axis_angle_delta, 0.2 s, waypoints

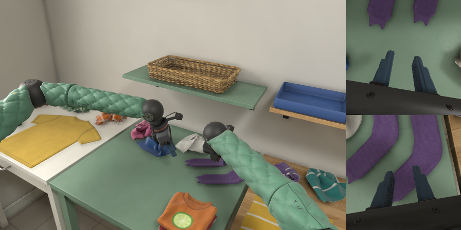R 869 -307 907, 49 -1 -87, 0 -100 1, 31. L 793 -124 929, 24 -34 -91, -83 -56 -1, 31. Base. Camera 22 -546 1558, 77 43 -46, 50 -87 3

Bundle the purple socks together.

right position: 0.0 0.0 0.2; rotation: 0.00 -0.99 -0.12 0.1
left position: -0.1 0.0 0.1; rotation: -0.11 -0.98 -0.15 0.1
base: 2.3 0.0 0.0
